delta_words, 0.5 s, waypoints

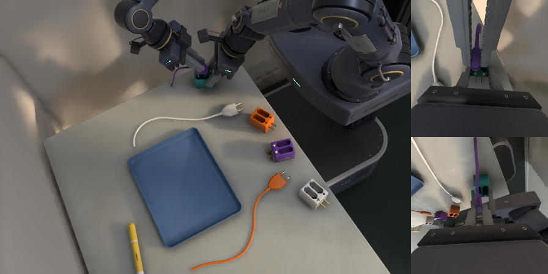R -102 859 672, 57 82 -1, 1 0 100, 12. L -79 921 680, -50 86 1, 2 0 100, 39. Camera 955, -9 88 47, 100 10 0

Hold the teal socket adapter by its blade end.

R down 14 close 12 L down 1 tipaway 0 close 10
